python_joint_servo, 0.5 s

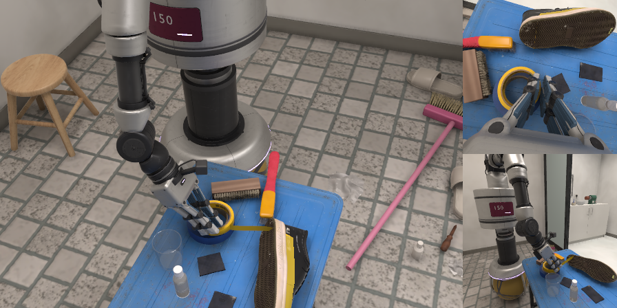R joints -9 92 74 75 33 28, 496 211 64, 0 53 -85, 100 0 0, 9. Torso joints 76. Camera 1115 563 986, -64 -29 -71, -37 93 -5
arm.servo_j([-0.160, 1.598, 1.284, 1.317, 0.570, 0.489])
arm.gripper.move(0.009)
torso.move(0.076)

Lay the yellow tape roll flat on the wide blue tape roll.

arm.servo_j([-0.159, 1.601, 1.283, 1.319, 0.570, 0.485])
arm.gripper.move(0.026)
